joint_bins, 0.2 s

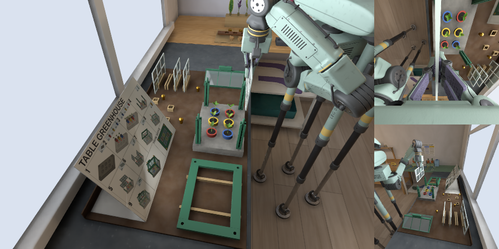R joints -74 109 45 113 -140 -114 57, 503 31 312, -8 -15 -99, 87 -50 0, 3. Torso joints 619. Base. Camera 939 649 750, -22 -69 -69, -94 33 -2

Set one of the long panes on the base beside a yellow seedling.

125 123 132 138 132 134 129 0 128 128 128 128
